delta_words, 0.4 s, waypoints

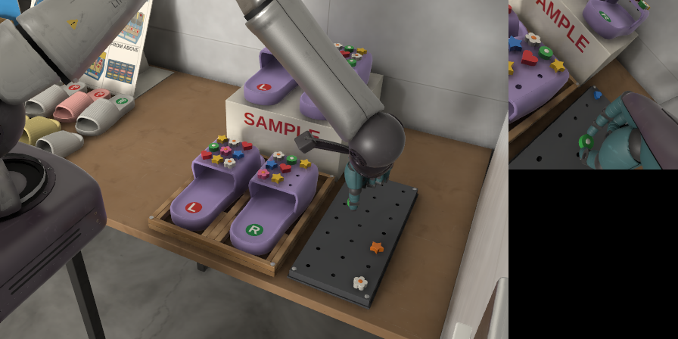R 180 592 717, 1 100 3, 22 -3 97, 8, tips 15 30 125, 16 62 126, 7 44 69, -10 41 61, -21 40 55. Base. Camera 656, 0 59 80, 100 0 0

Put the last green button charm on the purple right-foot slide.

R left 79 up 57 away 22 cw 13 close 8t501506499i500495498m500500500r500500500l501499500 B500500500
